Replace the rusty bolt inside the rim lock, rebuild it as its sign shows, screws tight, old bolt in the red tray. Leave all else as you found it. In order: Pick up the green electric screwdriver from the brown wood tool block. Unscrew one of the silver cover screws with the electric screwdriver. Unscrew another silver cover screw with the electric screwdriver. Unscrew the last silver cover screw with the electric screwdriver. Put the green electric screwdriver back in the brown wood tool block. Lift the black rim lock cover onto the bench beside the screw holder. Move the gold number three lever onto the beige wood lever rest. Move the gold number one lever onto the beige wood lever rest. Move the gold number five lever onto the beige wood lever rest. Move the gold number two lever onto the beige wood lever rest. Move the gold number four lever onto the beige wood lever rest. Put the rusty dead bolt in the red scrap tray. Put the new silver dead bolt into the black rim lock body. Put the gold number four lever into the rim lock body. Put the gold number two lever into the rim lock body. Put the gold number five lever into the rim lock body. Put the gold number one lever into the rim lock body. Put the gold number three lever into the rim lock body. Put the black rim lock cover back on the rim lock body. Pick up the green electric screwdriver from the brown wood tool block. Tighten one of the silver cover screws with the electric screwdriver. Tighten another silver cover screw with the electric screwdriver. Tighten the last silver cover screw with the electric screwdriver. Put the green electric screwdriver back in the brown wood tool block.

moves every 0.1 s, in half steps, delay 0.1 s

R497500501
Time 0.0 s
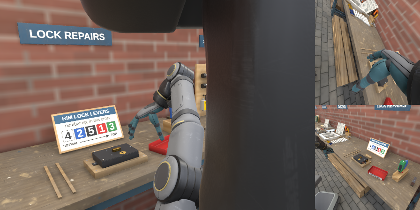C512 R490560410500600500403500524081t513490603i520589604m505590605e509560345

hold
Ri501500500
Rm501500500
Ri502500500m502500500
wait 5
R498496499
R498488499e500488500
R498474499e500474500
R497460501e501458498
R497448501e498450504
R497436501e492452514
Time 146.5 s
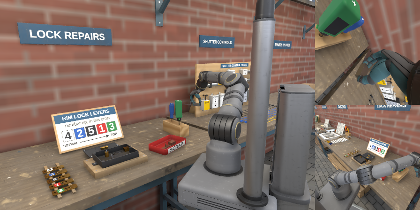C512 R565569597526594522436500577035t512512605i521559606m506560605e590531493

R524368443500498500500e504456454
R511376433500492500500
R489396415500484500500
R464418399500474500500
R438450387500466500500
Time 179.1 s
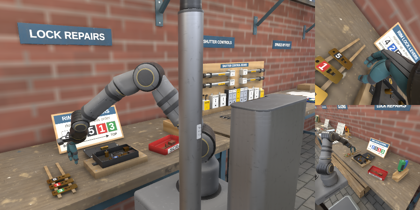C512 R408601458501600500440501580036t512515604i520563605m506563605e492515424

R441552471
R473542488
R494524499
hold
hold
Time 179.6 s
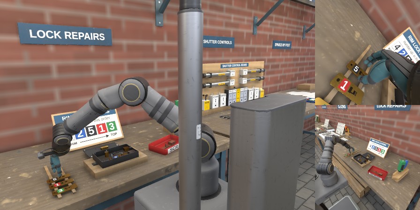C512 R396610452500600500439500580038t512514604i520564605m506564605e482525422

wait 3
R502498501
hold
hold
R502518501498498499500t501503500i500499500m500499500
R502536501t501507500i500497500m500497500
R502538501t500505500i500495500m500495500
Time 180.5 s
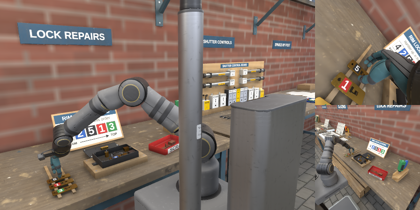C512 R396612452500600500439500579036t512515604i520564605m506564605e482525422

Rt500504500i500495500m500495500
Rt500503500i500495500m500495500
Rt500503500i500495500m500495500
Rt500499500i500499500m500499500
Rt500504499i500499499m500499499
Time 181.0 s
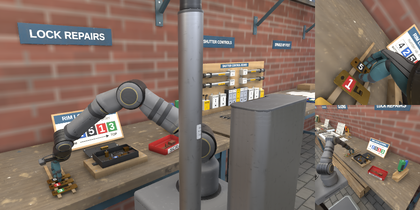C512 R396616452500600499439501579025t513520604i520558606m506558606e480527422

Rt501509498i500497499m499497499
hold
Rm500496499
Ri499496499
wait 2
R501480503
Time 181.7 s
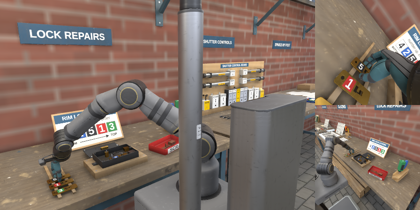C512 R396616452500600499439501579024t513521604i520558605m506558605e480527422

R504458505
R519434510
R540422519
R570430535
R593444547
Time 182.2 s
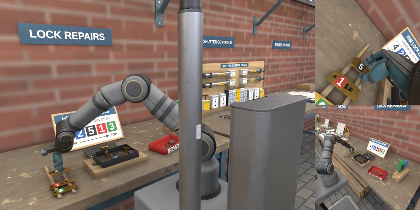C512 R399606454500600499439500579024t513521604i520558605m506558605e484522423

R608464556500502500500
R615476557
R618484559
R618486559499502497500
R618486559499504497500
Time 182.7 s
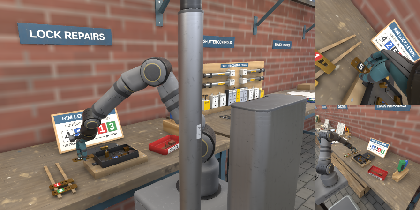C512 R421599465499600500439500579024t513521604i520558605m506558605e500510424

R617486561
R618488559
R614492559500502500500
R600504551
R580514541
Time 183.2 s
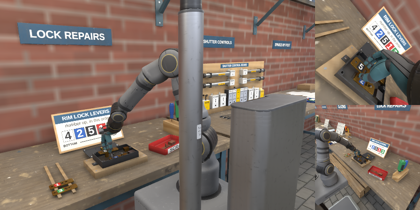C512 R446597477500600500440500580024t513521604i520558605m506558605e515504423

R550518525
R525516513
hold
hold
hold
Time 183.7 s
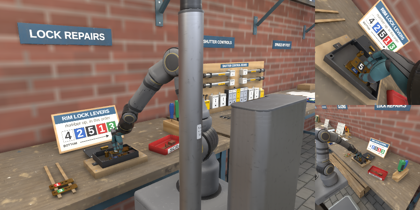C512 R454600481500600499441500581024t513521604i520558605m506558605e518503423

hold
R499500502502500496500
R499502502505500496500
R499504502507500495500
R499506502509500496500
R499510502
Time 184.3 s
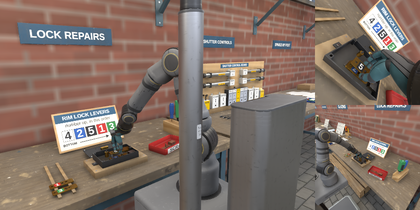C512 R454600481502600502441500581024t513521604i520558605m506558605e517503423

R500516500
R500524500
R500530500
R499524502
hold
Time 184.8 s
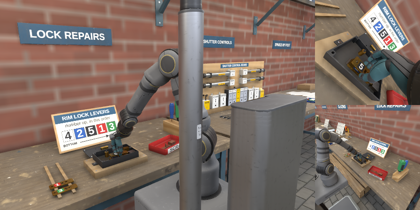C512 R453604481503600504441498581024t513521604i520558605m506558605e514504423

Rt499508499
hold
hold
hold
Rt500504499i500498500m500498499
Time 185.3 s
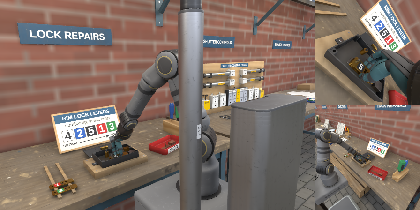C512 R453606481503600504441498581024t512521605i520557605m506558605e512504424

Rt501500500i500501500m500499500
Rt500499500m500501500
Rt500498500i500502500m500502500
Ri500502500m500502500
R502500501i500501500
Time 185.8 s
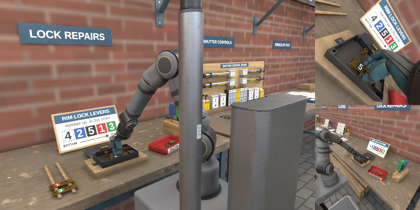C512 R453606481503600504441498581027t512519605i520559605m506559605e513504424

R502490501t500499500m500501500
R502474501
R487458491m500501500
R464450474i500501500
R434458449497500501500t500499500i500502500m500501500
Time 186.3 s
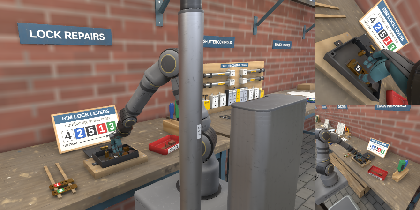C512 R452601480503600505441498581030t512518605i520560605m506561605e515504423

R411478429
R394498418496498503500t500498500i500502500m499502500
R388508413496498503500
R386512412496498503500i500501500
R386512412496500503500m500501500
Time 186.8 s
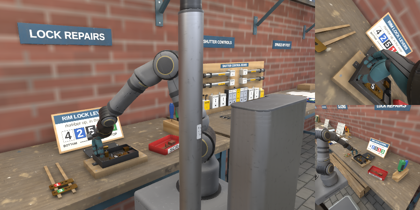C512 R433598465502600503440499580034t512516605i520563605m505563605e510505421

R386514412496500503500t501498500i500501500
R386516412496498503500
R396528419496498503500i500501500m500501500
R409546428t500499500i500501500
R434554449
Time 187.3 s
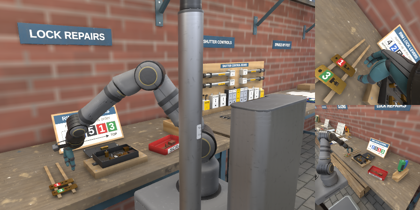C512 R410602447501600500440501580037t513515605i520564605m505564605e495512419

R463550471
R487532491
R498516499
hold
hold
